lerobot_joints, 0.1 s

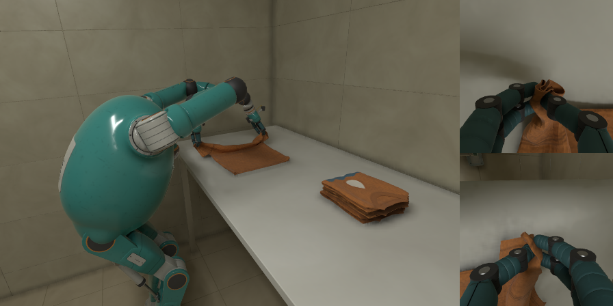R joints 135 18 -87 103 89 -58 28, 328 223 77, 9 35 -93, -1 94 35, 0, tips 0 -8 146, 12 4 148, -12 6 146. L joints 119 62 -94 83 -103 60 -36, 709 224 71, 49 5 -87, 1 -100 -5, 0, tips 0 10 145, 12 -4 147, -12 -3 147. Torso joints 374. Base. Camera -21 -1042 490, 36 87 -34, 91 -40 -5
{"right_j1.pos": 135.4, "right_j2.pos": 17.5, "right_j3.pos": -86.7, "right_j4.pos": 103.0, "right_j5.pos": 89.2, "right_j6.pos": -58.2, "right_j7.pos": 27.8, "right_grip.pos": 0, "right_thumb_x.pos": 0.0, "right_thumb_y.pos": -8.0, "right_thumb_z.pos": 146.5, "right_index_x.pos": 11.5, "right_index_y.pos": 4.4, "right_index_z.pos": 147.8, "right_middle_x.pos": -11.5, "right_middle_y.pos": 5.7, "right_middle_z.pos": 146.4, "left_j1.pos": 119.2, "left_j2.pos": 62.0, "left_j3.pos": -93.9, "left_j4.pos": 82.7, "left_j5.pos": -102.8, "left_j6.pos": 60.2, "left_j7.pos": -36.4, "left_grip.pos": 0, "left_thumb_x.pos": 0.0, "left_thumb_y.pos": 9.8, "left_thumb_z.pos": 145.2, "left_index_x.pos": 11.5, "left_index_y.pos": -4.0, "left_index_z.pos": 146.7, "left_middle_x.pos": -11.5, "left_middle_y.pos": -3.1, "left_middle_z.pos": 146.6, "t1.pos": 374.0, "forward.pos": 0.0, "left.pos": 0.0, "turn_left.pos": 0.0}

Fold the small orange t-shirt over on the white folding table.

{"right_j1.pos": 134.6, "right_j2.pos": 16.4, "right_j3.pos": -87.0, "right_j4.pos": 101.4, "right_j5.pos": 89.5, "right_j6.pos": -58.9, "right_j7.pos": 26.7, "right_grip.pos": 0, "right_thumb_x.pos": 0.0, "right_thumb_y.pos": 19.7, "right_thumb_z.pos": 129.4, "right_index_x.pos": 11.5, "right_index_y.pos": -18.2, "right_index_z.pos": 135.2, "right_middle_x.pos": -11.5, "right_middle_y.pos": -14.4, "right_middle_z.pos": 135.6, "left_j1.pos": 119.2, "left_j2.pos": 61.8, "left_j3.pos": -95.2, "left_j4.pos": 82.3, "left_j5.pos": -102.0, "left_j6.pos": 59.0, "left_j7.pos": -37.1, "left_grip.pos": 0, "left_thumb_x.pos": 0.0, "left_thumb_y.pos": -15.9, "left_thumb_z.pos": 131.0, "left_index_x.pos": 11.5, "left_index_y.pos": 15.6, "left_index_z.pos": 135.8, "left_middle_x.pos": -11.5, "left_middle_y.pos": 16.2, "left_middle_z.pos": 135.8, "t1.pos": 374.7, "forward.pos": 0.0, "left.pos": 0.1, "turn_left.pos": 0.0}
